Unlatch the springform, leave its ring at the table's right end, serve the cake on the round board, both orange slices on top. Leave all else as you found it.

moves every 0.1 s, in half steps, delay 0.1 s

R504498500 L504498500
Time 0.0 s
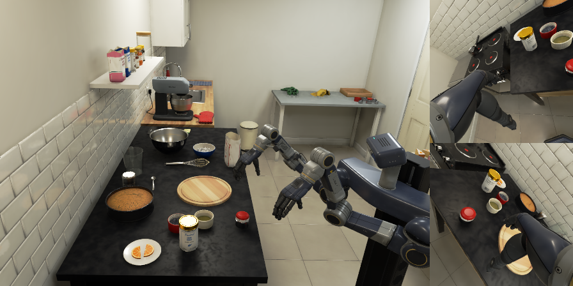C524 R540693596500600500410500457096t515488623i521606624m504606625r487607622l472604602e608693643 L568679507500600500590500543096t515512623i521394624m504394625r487393622l472396602e627695527

R504496500 L504496500
R502490500e500492500 L502490498e500492500
R502480498e498482500 L502480498e500482498
R504472498e500474500 L504472498e500474500
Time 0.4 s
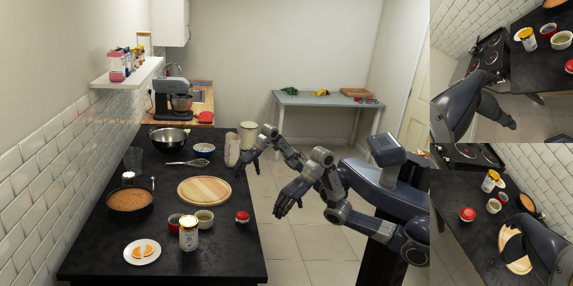C524 R540691596500600500410500457096t515488623i521606624m504606625r487607622l472604602e608692643 L568678507500600500590500543096t515512623i521394624m504394625r487393622l472396602e627694527

R504464498e500468500 L504466500e500466500
R504456500e498462498 L504458500e500458500
R504452500e496458498 L504452500e500454498
R502450500e498456498 L504452498e500454498
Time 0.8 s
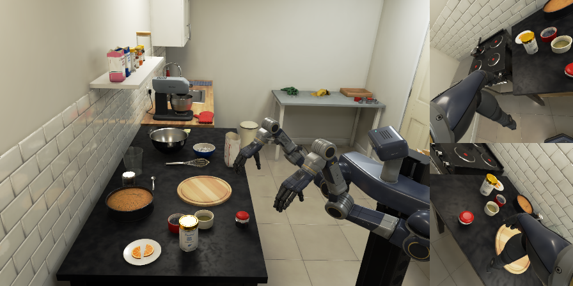C524 R540683596500600500410500457096t515488623i521606624m504606625r487607622l472604602e608685642 L568669507500600500590500543096t515512623i521394624m504394625r487393622l472396602e627686527

R502458500e498462498 L504460498e500462498
R504468498e498472500 L502470500e500470500
R504466498e500468500 L502466500e500468500
R504468500e500468500 L504466500e500468500
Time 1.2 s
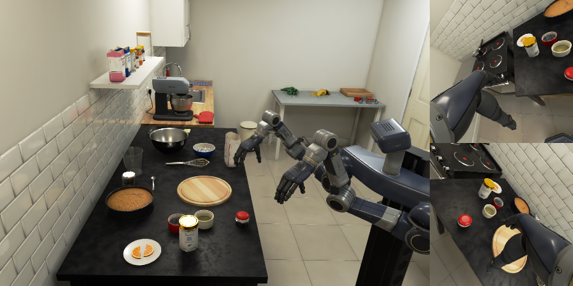C524 R540674596500600500410500457096t515488623i521606624m504606625r487607622l472604602e608676642 L568661507500600500590500543096t515512623i521394624m504394625r487393622l472396602e627677527

R504466500e500470500 L504468498e500468500
R504466500e498470500 L504468498e500470500
R502460498e498462500 L504460500e500462500
R502454498e498458500 L504454500e500456500
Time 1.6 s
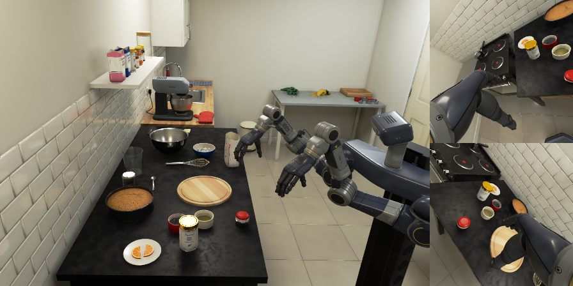C524 R540667596500600500410500457096t515488623i521606624m504606625r487607622l472604602e608669642 L568653507500600500590500543096t515512623i521394624m504394625r487393622l472396602e627670527

R504454500e500458500 L504454500e500456500
R504458500e500460500 L504460500e500460500
R504462498e500464500 L504462498e500464500
R504458498e498462500 L502460498e500460500
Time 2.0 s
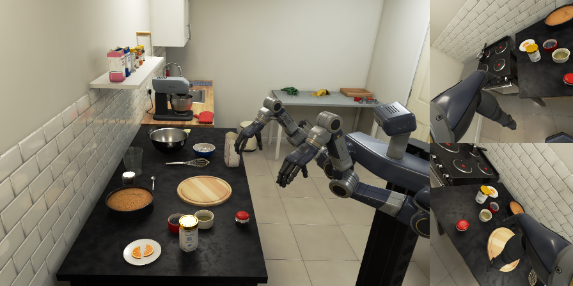C524 R540657596500600500410500457096t515488623i521606624m504606625r487607622l472604602e608659642 L568644507500600500590500543096t515512623i521394624m504394625r487393622l472396602e627660527

R504456500e498460500 L502456498e500458500
R504456500e500458500 L504456500e500458500
R504456500e500460500 L506458499e500460500
R504458498e498460500 L504460500e500460500
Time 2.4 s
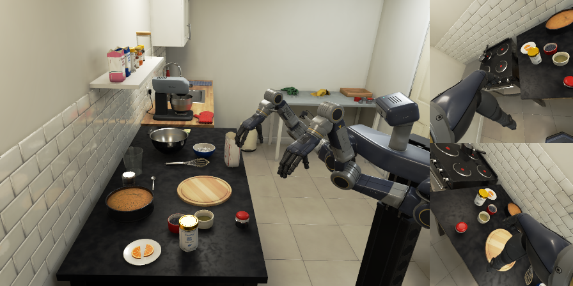C524 R540648596500600500410500457096t515488623i521606624m504606625r487607622l472604602e608650642 L568634507500600500590500543096t515512623i521394624m504394625r487393622l472396602e627651527

R502456498e498460500 L504458500e500458500
R502456500e500458500 L504456498e500458500
R504458500e500460500 L504458498e500460500
R504458498e500462500 L504460498e500460500
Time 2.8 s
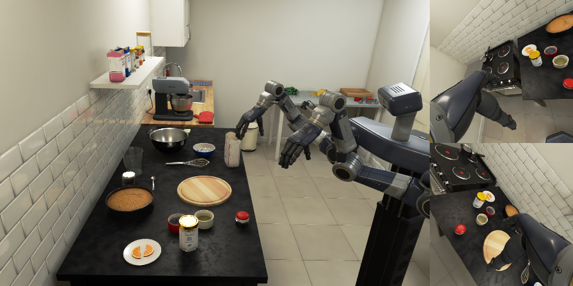C524 R540638596500600500410500457096t515488623i521606624m504606625r487607622l472604602e608640642 L568625507500600500590500543096t515512623i521394624m504394625r487393622l472396602e627642527

R504460498e500464500 L504460500e500462500
R504460500e500464500 L504460500e500462500
R504464500e500466500 L504464498e500466500
R504472500e500472502 L504472498e500472502
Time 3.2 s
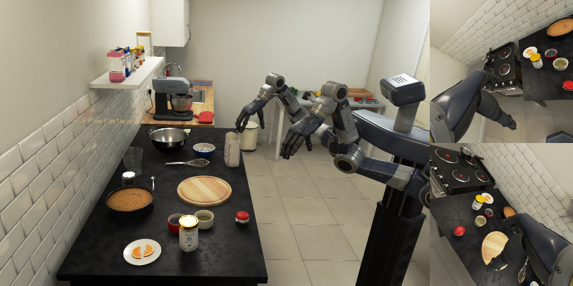C524 R540630596500600500410500457096t515488623i521606624m504606625r487607622l472604602e608631642 L568616507500600500590500543096t515512623i521394624m504394625r487393622l472396602e627633527

R504480498e502480502 L504482500e500482502
L504490500e500492500
R504496500 Le500496500
hold
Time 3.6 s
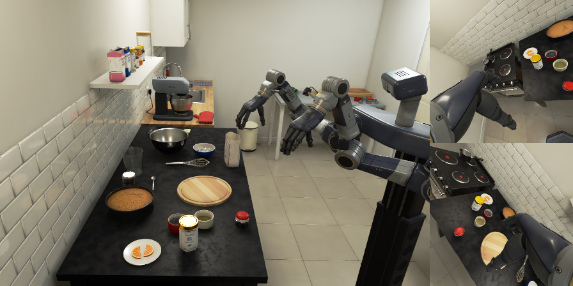C524 R540627596500600500410500457096t515488623i521606624m504606625r487607622l472604602e609627643 L568613507500600500590500543096t515512623i521394624m504394625r487393622l472396602e627629527

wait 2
Rm500498500
Ri498500500m500481499r500489501l500498501
Ri496500500m500456485r500458494l502476507
Ri495500500m502445462r502437467l506446496
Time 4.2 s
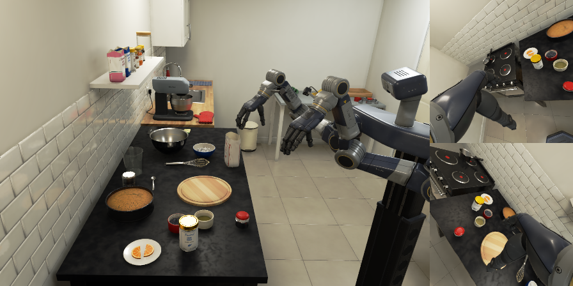C524 R540626596500600500410500457096t515488623i521606624m504601625r487604622l472604603e609627643 L568613507500600500590500543096t515512623i521394624m504394625r487393622l472396602e627629527

Rm502459456r503449447l507439468
Ri498500500m502482469r502477457l505461455
Rl501489465
Rm500499494r500500496l500500486
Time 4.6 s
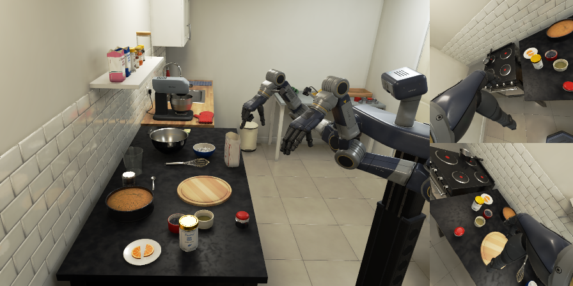C524 R540626596500600500410500457071t515488623i516604624m506544581r490539574l479538577e609627643 L568613507500600500590500543096t515512623i521394624m504394625r487393622l472396602e627629527

Rm500500495r500500498l501500497
Rr500500498l501500498 L502498498
Rr500500498 L499494492500498504500
Rr500500498 L492488485501494510500e486506483
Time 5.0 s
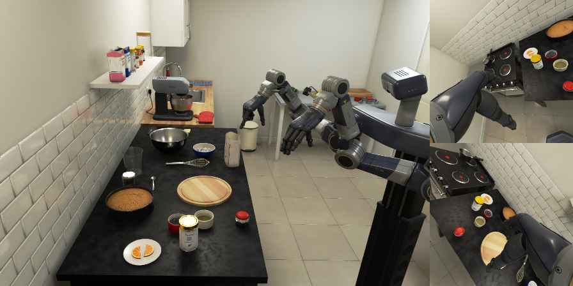C524 R540626596500600500410500457072t515488623i515605624m506543574r490539569l479538563e609627643 L568613507500600500590500543096t515512623i521394624m504394625r487393622l472396602e627628527

Rr500500498l500500498 L485482476500492516500e476514471
L478476466500490520500e471514461
L473470461501488524500e468512453
Rr500501499l500501499 L471466457499488528500e465518442
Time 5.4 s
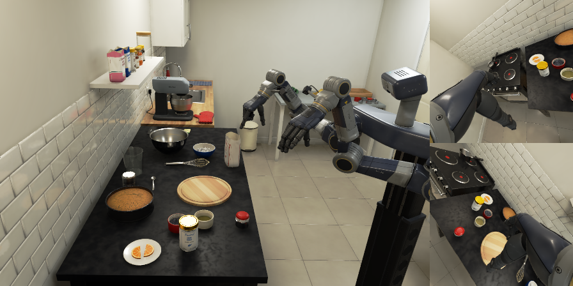C524 R540626596500600500410500457072t515488623i515605624m506543574r490539567l479538560e609627643 L563609502489599500587510548096t515512623i521394624m504394625r487393622l472396602e622631522

L469466455498488532500e461524428
Re500500500 L469468455498490532500e462526416
L467472458495492531500e467526403
L465484462495496529500e474528400
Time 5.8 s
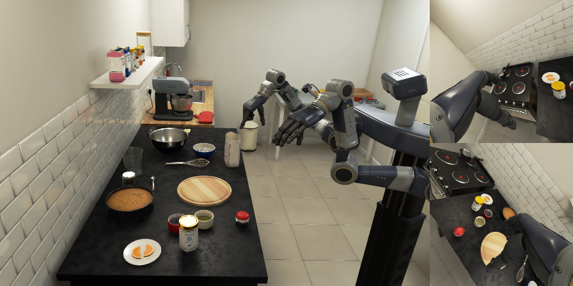C524 R540626596500600500410500457072t515488623i515605624m506543574r490540566l479539559e609627643 L554602492467594496578530555096t515512623i521394624m504394625r487393622l472396602e614635506

L466500466495498525500e481528391
L467518472496502519500e490530382
L469540471497504510500e501526383
L471562471498506502500e511522386
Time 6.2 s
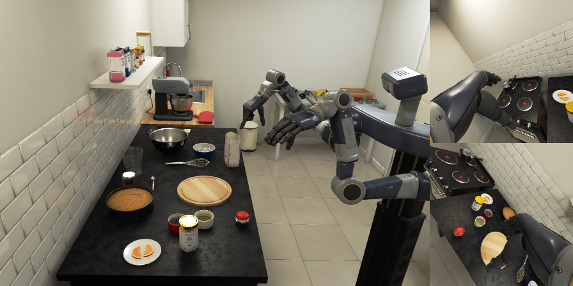C524 R540627596500600500409500457072t515488623i515605624m506543574r490540566l479539559e609627643 L545602485450586491570546555096t515512623i521394624m504394625r487393622l472396602e610641481

L474586471502506496500e521526389
L482606468507506489500e530524394
L494620464510504483500e539522399
L506628463513502476500e544518408
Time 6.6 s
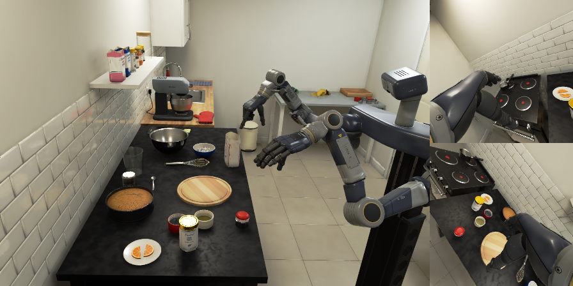C524 R540626596500600500410500457072t515488623i515605624m506543574r490540566l479539559e609627643 L539620479452588493573544552096t515512623i521394624m504394625r487393622l472396602e614647456

L516630462517500474500e547516418
L524624463519496474500e546514430
L532614466519494476500e544512443
L535600472518494478500e541512453
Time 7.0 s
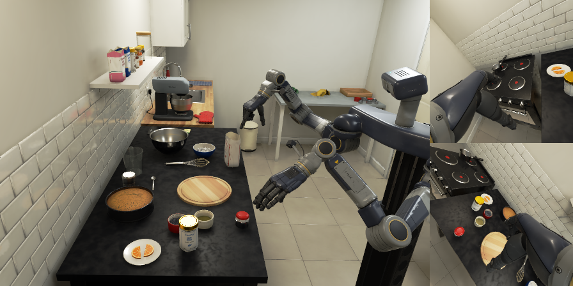C524 R540626596500600500410500457072t515488623i515605624m506543574r490540566l479539559e609627643 L542650471470595504579523557096t515512623i521394624m504394625r487393622l472396602e625651438

L535584476516494480500e536512464
L532564480512494482500e527506473
L525546487509496487500e518502482
L515524492505498493500e511502491
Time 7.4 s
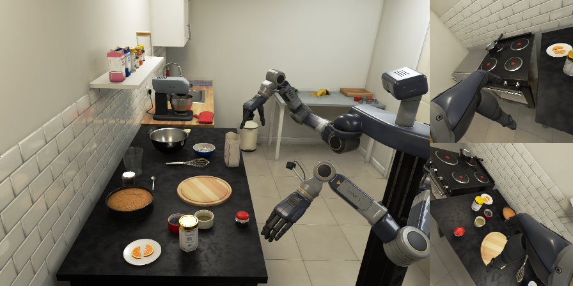C524 R540626596500600500410500457072t515488623i515605624m506543574r490540566l479539559e609627643 L549669466484598514578504562096t515512623i521394624m504394625r487393622l472396602e633654429

Le504500498
hold
hold
hold
hold
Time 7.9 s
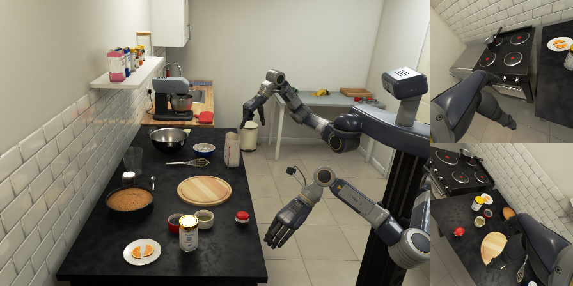C524 R540626596500600500410500457072t515488623i515605624m506543574r490540566l479539559e609627643 L551673465487598516578500563096t515512623i521394624m504394625r487393622l472396602e634654427

hold
L504498498
L506498497
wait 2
L504498500
hold
R503502490500502500500t500508501i500492501
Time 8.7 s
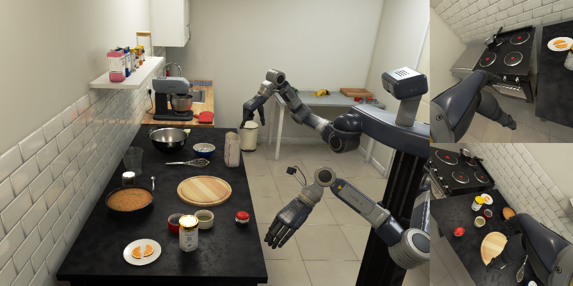C524 R540626596500600500410500457072t515488623i515605624m506543574r490540566l479539559e609626643 L551673465487598516578500563096t515512623i521394624m504394625r487393622l472396602e635654427

R503512473500508500500t500512501i500489501
R501524454500514500500t500512501i500487501
R499534436500518502500t500513500i500487500
R499542422500522502500t500513500i500486500
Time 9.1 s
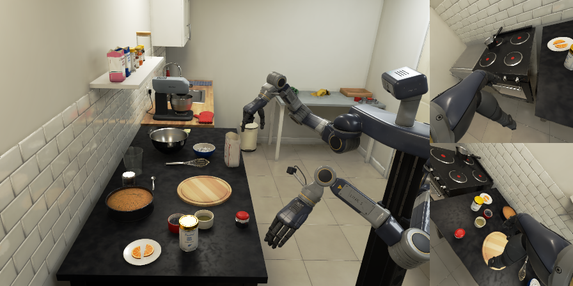C524 R540629590500600500407500463055t515499624i516594625m506543574r490540566l479539559e607627642 L551672465487598516578500563096t515512623i521394624m504394625r487393622l472396602e635654427

R500546415500526500500t500513500i500487500
R500546411500526500500t500502500i500498500e456480471
R500548411500526500500t500509500i500492500m500500499r500500499l500500499e452476465
R500548411500526500500t500501500i500497500m500500501r501500500l500500501e442478454
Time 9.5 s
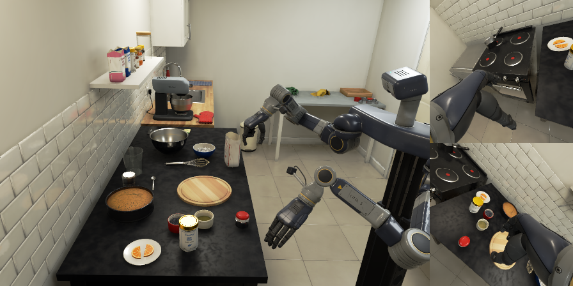C524 R539640572500600500402500480034t515512624i516579625m506543574r490540566l479539559e600625638 L551673465487598516578500563096t515512623i521394624m504394625r487393622l472396602e635654427

R500548411500526502500t500503500m500500501r500500501l500500501e431490440
R500548411500526502500t500503500i500496500r500500501e421512427
R498548410500526500500t501514498i501486498m500500497r499500498l501500498
R498548410500526500500t500503500i500497500m500500499r500500499l501500500
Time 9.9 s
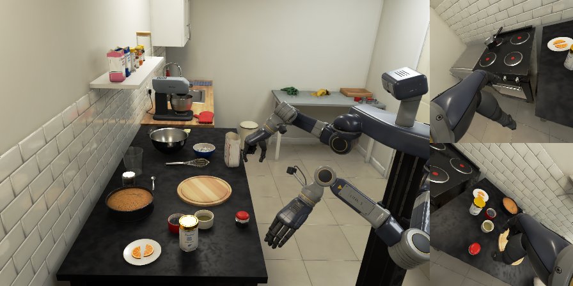C524 R538651552500600501400500500029t515515624i516576625m506543575r490540567l478539560e585623625 L551672465487598516578500563096t515512623i521394624m504394625r487393622l472396602e634654427

R500548411500526500500t499498500i499505500m500500501e445484408
R500548413498526500500t499494501i499509501m500500502r500500501l500500501e453488403
R500546411498526502500e456504396
R500548411500526502500e461518390
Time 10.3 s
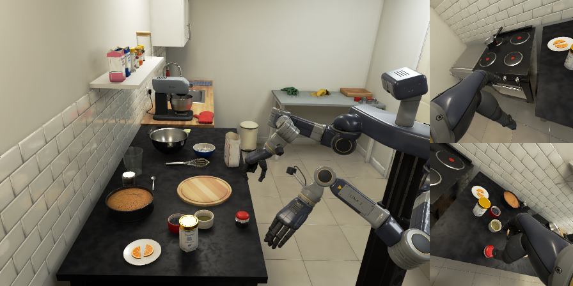C524 R536662532500600500402500520026t515518624i515575625m506543574r490540566l479539560e572622605 L551672465487598516578500563096t515512623i521394624m504394625r487393622l472396602e634654427

R498548412500526500500e471522387
R498548412500526500500e481524387
R498548414500526502500e491526386
R501546419500526502500e500530395
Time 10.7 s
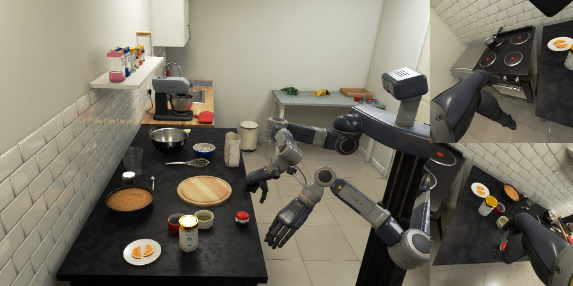C524 R535674512500600500408500540028t515517625i515576625m506543574r490540566l479539560e565626580 L551673465487598516578500563096t515512623i521394624m504394625r487393622l472396602e635654427

R500540428498522500500e507528405
R499532442498518500500e511522424
R501524458500512502500e513514438
R501514476500506502500
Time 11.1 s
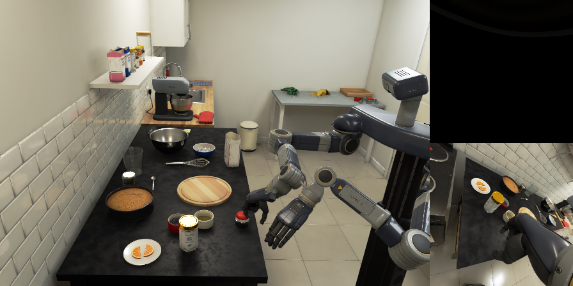C524 R535683496501600500417500555028t515517625i515576625m506543574r490540566l479539560e566631559 L551673464487598516578500563096t515512623i521394624m504394625r487393622l472396602e635654427

hold
hold
hold
hold
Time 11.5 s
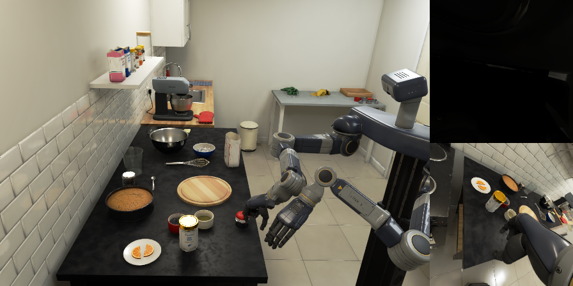C524 R534685492500600501418499558028t515517625i515576625m506543574r490540566l479539560e567632554 L551672465487598516578500563096t515512623i521394624m504394625r487393622l472396602e634654427

R502500500
hold
B502497500
B505491501
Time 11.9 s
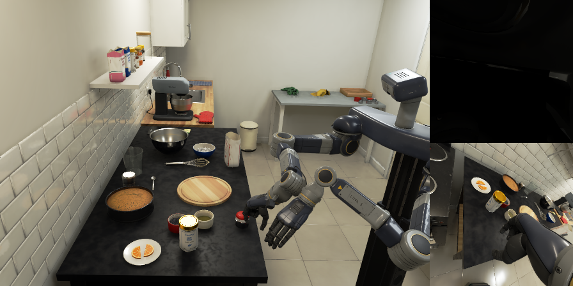C524 R534685492500600500418500558028t515517625i515576625m506543574r490540566l479539560e567632554 L551673465487598516578500563096t515512623i521394624m504394625r487393622l472396602e634655427

B509484502
B512477502
B515471502
B519465503
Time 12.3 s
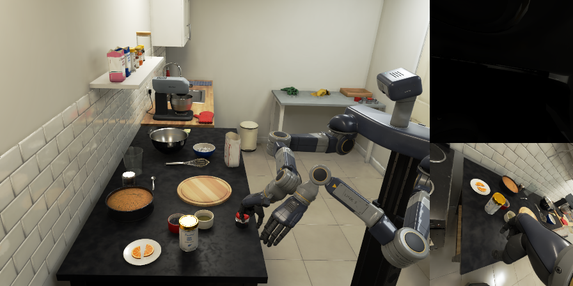C524 R529685496499600501418499557028t515517625i515576625m506543574r490540566l479539560e561632558 L546672468487598516577500563096t515512623i521394624m504394625r487393622l472396602e628655431

B522460504
B524456504
B526452504
B528448505
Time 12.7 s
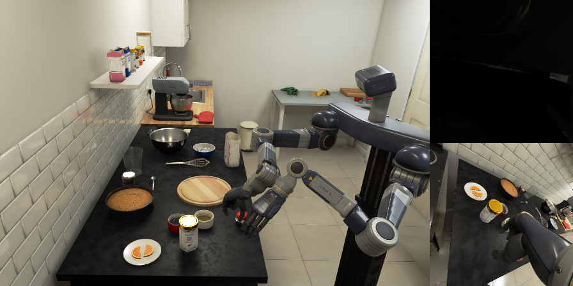C524 R513685506500600501417499556028t515517625i515576625m506543574r490540566l479539560e545632569 L530672479487598516577500564096t515512623i521394624m504394625r487393622l472396602e614655443

B530444505
B532442505
B533440505
B533439505
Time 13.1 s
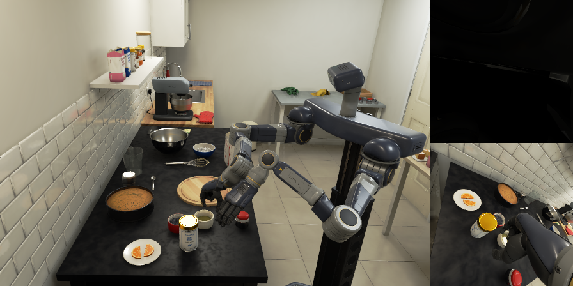C524 R491685520500600500416499555028t515517625i515576625m506543574r490540566l479539560e522632583 L509672493486598516576500565096t515512623i521394624m504394625r487393622l472396602e593655458

R502498502 B533439506
B533440506
R504498502500502500500 B532440505
B531442505
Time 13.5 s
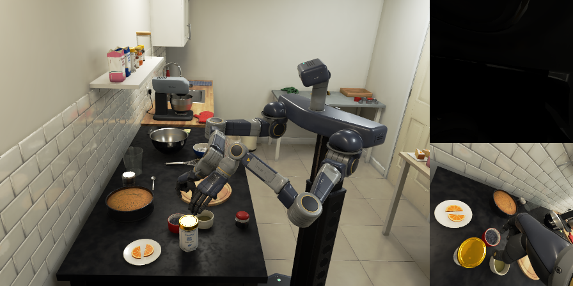C524 R466685535500600500415500553028t515517625i515576625m506543574r490540566l479539560e496632599 L484673508486598515574500567096t515512623i521394624m504394625r487393622l472396602e569655475

B530444505
B529448505
B527451504
B524456504
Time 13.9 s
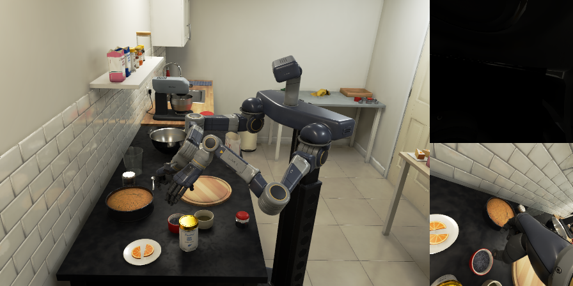C524 R443685549500600500415500553028t515517625i515576625m506543574r490540566l479539560e472632612 L461673522486598515573500568096t515512623i521394624m504394625r487393622l472396602e547655490

B522461504
B519466503
B515471502
B512477502
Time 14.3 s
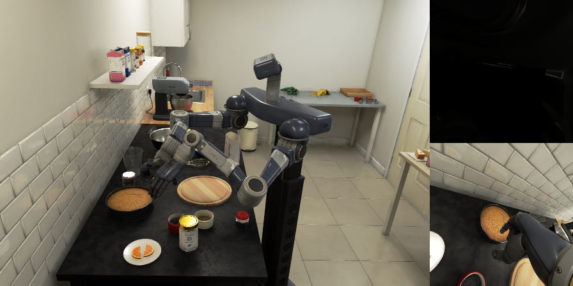C524 R426685558500600500415500552028t515517625i515576625m506543574r490540566l479539560e454632622 L444673532486598515573500569096t515512623i521394624m504394625r487393622l472396602e530654500

B509484502
B505490501
hold
hold
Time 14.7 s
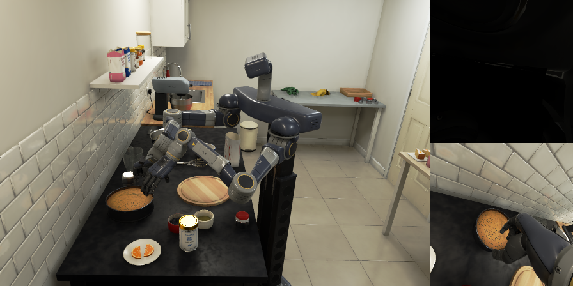C524 R418685563500600500414500552028t515517625i515576625m506543574r490540566l479539560e447632626 L437673536486598515572500569096t515512623i521394624m504394625r487393622l472396602e524654505

hold
hold
hold
hold
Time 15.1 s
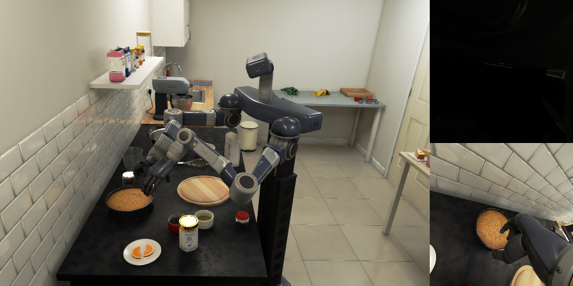C524 R419685562500600501414500552028t515517625i515576625m506543574r490540566l479539560e447632626 L438672536486598515572500569096t515512623i521394624m504394625r487393622l472396602e524655505

hold
hold
hold
R502512502 L513506488t500495501i500504501m500505500r500505500l500503502
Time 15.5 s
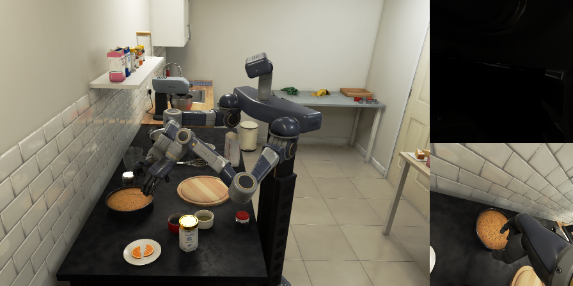C524 R419685562500600500414500552028t515517625i515576625m506543574r490540566l479539560e447632626 L438673536486598515572500569096t515512623i521394624m504394625r487393622l472396602e524655505

R500528504 L524516477t500489501i500512501m500512500r500512500l500509505
R500544504 L534524464t500488501i500513501m500512500r500512500
R500554504 L541528455t500488500i500511500m500512500r500512500l501509504
R500562504 L548534446t500495501i500501500m500501500r500506500e563530475
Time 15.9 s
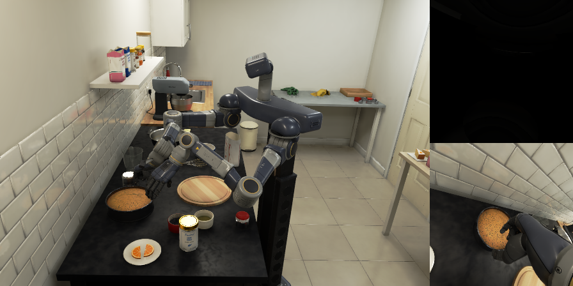C524 R419691563500600501414500551028t515517625i515576625m506543574r490540566l479539560e447636627 L442676531486598515572500569082t515502624i521406626m504404625r488404622l472403606e529658502

R500566504 L552538444t500484500i500507500m500504500r500504500l500504502e572530476
R501562506 L548534448t500496500i500501500m500501500r500502500l500502501
R501552506e504522498 L541528457t500487499i500507500m500505500
R500538504 L531520468t500506500i500499500m500502500
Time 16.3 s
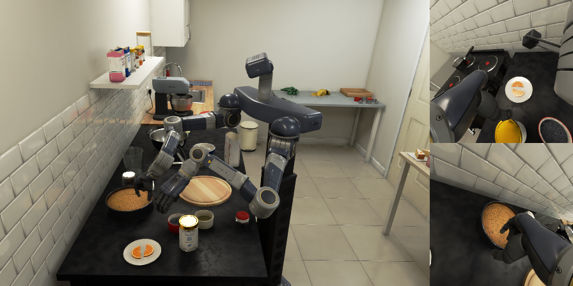C524 R418705563500600501414500551028t515517625i515576625m506543574r490540566l479539560e447644627 L453684518486598515572500569063t515489625i521412626m504409625r488410622l472409609e544665497

R500526504 L522514479t500506500
R500514504 L513508488
hold
hold
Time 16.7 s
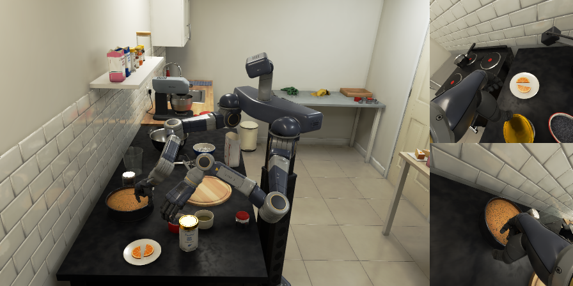C524 R418712564500600501414500551028t515517625i515576625m506543574r490540566l479539560e448646626 L458688513486598515572500569067t515494625i521412626m504412625r488411622l472409609e552669497

L500498504
hold
hold
R502498504 L500498504
hold
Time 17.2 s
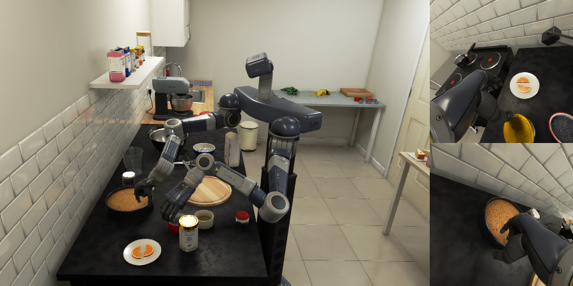C524 R418712564500600501414500551028t515517625i515576625m506543574r490540566l479539560e448646626 L457687513486598515572500569068t515494625i521412626m504412625r488411622l472409609e552669497

R502496504 L500498504
hold
hold
hold
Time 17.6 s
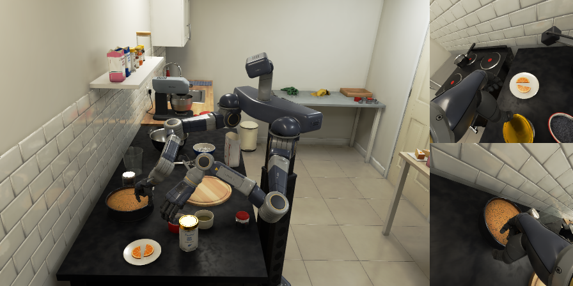C524 R418712564500600500414500552028t515517625i515576625m506543574r490540566l479539560e448646627 L457687513486598515572500569068t515494625i521412626m504412625r488411622l472409609e551669497

R498516504498498500500
R495532509
R497536506
R500532504
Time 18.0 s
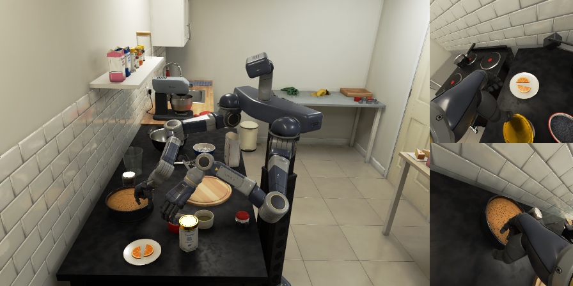C524 R418716565500600500414500551028t515517625i515576625m506543574r490540566l479539560e448648628 L457687513486598515572500569068t515494625i521412626m504412625r488411622l472409609e551669497

R502526502
R502518502
hold
hold
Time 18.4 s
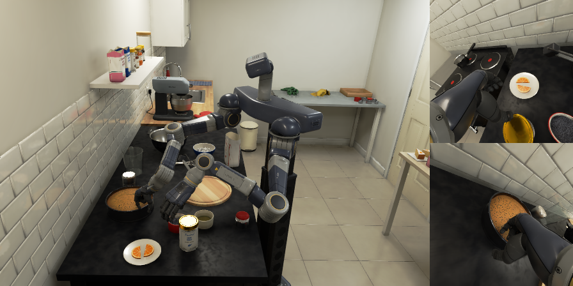C524 R417721565499600500414500551027t515517625i515576625m506543574r490540566l479539560e448652627 L457687513486598515572500569068t515494625i521412626m504412625r488411622l472409609e551669497

hold
R506504497
R513504490
R520504482e508496479
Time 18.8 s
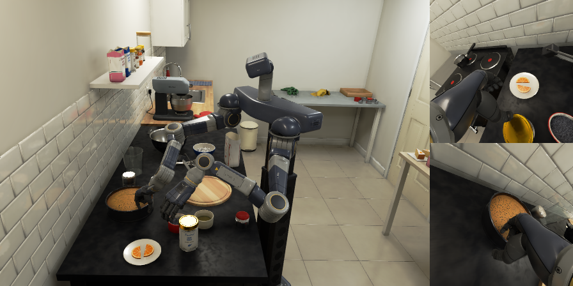C524 R418721564499600500414499551028t515517625i515577625m506543574r490540566l479539560e449652627 L457687513486598515572500569068t515494625i521412626m504412625r488411622l472409609e551669497

R522502477i500499500
R527500471i500497500
R529500469i501492500
R527500473i502489500
